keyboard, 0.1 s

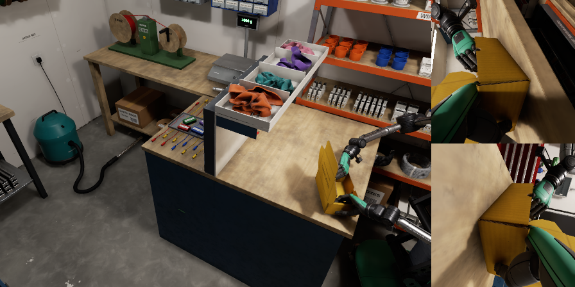R 555 1079 1089, -85 53 -3, 3 0 -100, 3, tips 16 39 123, 25 57 125, 5 57 124, -12 56 122, -27 59 109. L 543 1086 877, -80 59 11, -11 4 -99, 3, tips 16 -38 123, 21 -56 124, 4 -56 124, -13 -57 122, -27 -57 109. Base. Camera 1982, 1 63 78, 100 -1 0

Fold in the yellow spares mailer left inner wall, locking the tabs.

R> a3 r19 s2 i3 x3 L> a4 r16 w2 k1 q2 l4 x3
